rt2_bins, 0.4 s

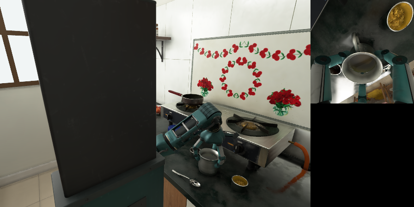R -87 -440 63, 1 0 -100, -28 96 0, 71, tips 0 -42 152, 37 21 152, -41 23 152. Base. Camera -434 100 503, 78 -56 -30, -58 -81 0

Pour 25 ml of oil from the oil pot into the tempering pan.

0 135 134 177 128 129 134 157 128 128 128 128 128 128 128 128 128 128 128 128
